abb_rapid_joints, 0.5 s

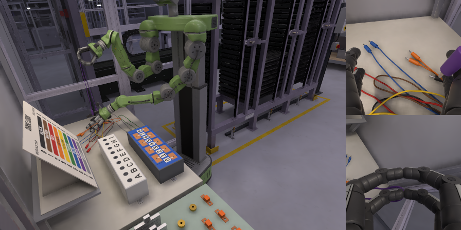R joints 6 -5 74 94 35 -119 70, 584 -279 1306, 89 -19 -41, 26 -53 81, 0, tips 18 -6 131, 18 5 131, -18 7 132, -18 -6 131. L joints -42 19 21 51 150 33 -75, 644 -251 919, 77 -46 -43, -52 -86 0, 126, tips 18 74 147, 18 -74 147, -18 -74 147, -18 74 147. Torso joints 740. Base. Camera 1140 932 1586, -65 -58 -49, -64 76 -6
T_ROB_R: MoveAbsJ [6.4,-5.3,73.9,94.1,35.3,-119.5,70.0], vmax, fine, tool0;
T_ROB_R: g_MoveTo 0.0;
T_ROB_R: Set_thumb [18.4,-5.6,131.3];
T_ROB_R: Set_index [18.4,5.3,131.3];
T_ROB_R: Set_middle [-18.4,6.6,131.7];
T_ROB_R: Set_ring [-18.4,-6.4,131.3];
T_ROB_L: MoveAbsJ [-42.0,18.6,21.2,51.2,150.3,33.3,-75.1], vmax, fine, tool0;
T_ROB_L: g_MoveTo 126.1;
T_ROB_L: Set_thumb [18.5,74.3,146.5];
T_ROB_L: Set_index [18.4,-74.0,146.6];
T_ROB_L: Set_middle [-18.4,-74.0,146.6];
T_ROB_L: Set_ring [-18.4,74.1,146.5];
Set_torso [739.8];
Set_base [0.0,0.0,0.0];

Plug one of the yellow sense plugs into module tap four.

T_ROB_R: MoveAbsJ [7.3,-0.4,74.3,91.0,38.0,-122.7,71.4], vmax, fine, tool0;
T_ROB_R: g_MoveTo 0.5;
T_ROB_R: Set_thumb [18.4,0.5,127.4];
T_ROB_R: Set_index [18.4,-3.7,125.8];
T_ROB_R: Set_middle [-18.4,-3.1,126.0];
T_ROB_R: Set_ring [-18.4,3.2,125.6];
T_ROB_L: MoveAbsJ [-42.0,18.3,21.8,50.6,150.2,33.0,-74.9], vmax, fine, tool0;
T_ROB_L: Set_thumb [18.4,74.0,146.6];
Set_torso [740.6];
Set_base [0.1,0.0,0.0];
